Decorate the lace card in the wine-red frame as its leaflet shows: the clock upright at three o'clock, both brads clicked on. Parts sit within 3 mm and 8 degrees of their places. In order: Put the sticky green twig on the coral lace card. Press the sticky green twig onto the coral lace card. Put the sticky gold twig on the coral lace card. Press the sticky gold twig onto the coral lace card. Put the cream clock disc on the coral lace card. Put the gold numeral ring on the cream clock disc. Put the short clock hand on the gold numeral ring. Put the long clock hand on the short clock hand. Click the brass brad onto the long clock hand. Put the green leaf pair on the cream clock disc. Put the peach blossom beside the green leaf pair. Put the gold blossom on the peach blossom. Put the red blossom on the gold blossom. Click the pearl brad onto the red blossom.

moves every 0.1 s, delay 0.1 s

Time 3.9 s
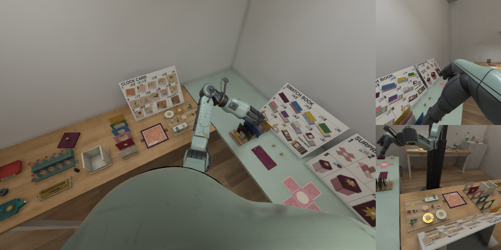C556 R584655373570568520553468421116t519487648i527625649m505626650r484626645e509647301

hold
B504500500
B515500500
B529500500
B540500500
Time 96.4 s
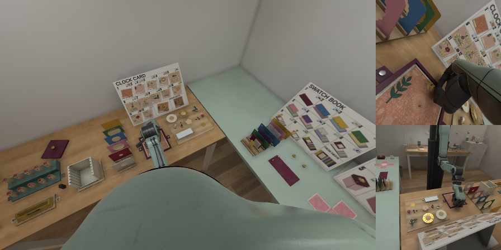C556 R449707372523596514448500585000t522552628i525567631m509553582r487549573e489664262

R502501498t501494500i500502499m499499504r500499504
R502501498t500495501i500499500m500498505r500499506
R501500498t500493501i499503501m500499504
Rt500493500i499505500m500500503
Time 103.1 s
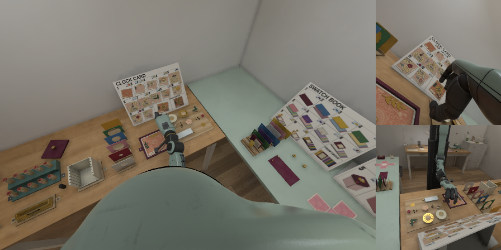C556 R460690384481574565465433566039t520517640i519596641m508552590r487548579e497666243

R516501522485505496500
R514502519481504496500
R513503517478504495500
R512505517476504494500
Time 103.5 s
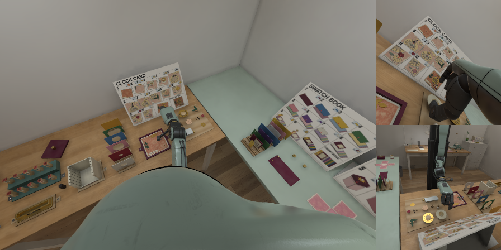C556 R467691393489588546466453582039t520516640i519596641m508552590r487548579e496665256

R511509518474504494500
R509512518473503495500
R507513513477502496500
R504513507486501497500
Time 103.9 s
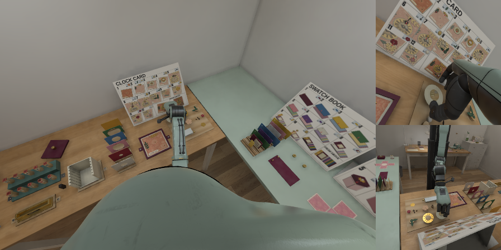C556 R472696399498600509469491595039t520516640i519596641m508552590r487548579e494659279

R502509502
R500503500499500499500
hold
hold
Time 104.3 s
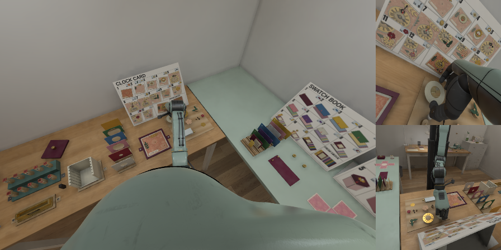C556 R473700400500600500469500595039t520516640i519596641m508552590r487548579e494656288

hold
R501502500
R501505500
R501506500
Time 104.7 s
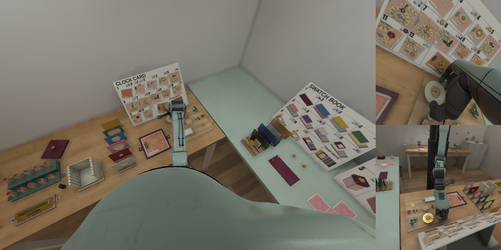C556 R473701400500600500469500595039t520516640i519596641m508552590r487548579e494656287

R500506500
R500504500
R500503500
Ri501499497
